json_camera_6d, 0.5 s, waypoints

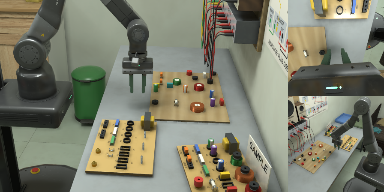R -24 -25 1463, -1 89 45, -100 -1 -1, 32. Base. Camera 735, 1 -89 -46
{"arm": {"position": [-0.024, -0.025, 1.463], "rotation": [0.006, 0.447, -0.894, -1.000, -0.009, -0.011], "gripper": 0.032}, "base": [0.000, 0.000, 0.000]}

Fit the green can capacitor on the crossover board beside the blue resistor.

{"arm": {"position": [0.048, -0.070, 1.595], "rotation": [0.097, 0.456, -0.885, -0.995, 0.037, -0.091], "gripper": 0.032}, "base": [0.000, 0.000, 0.000]}
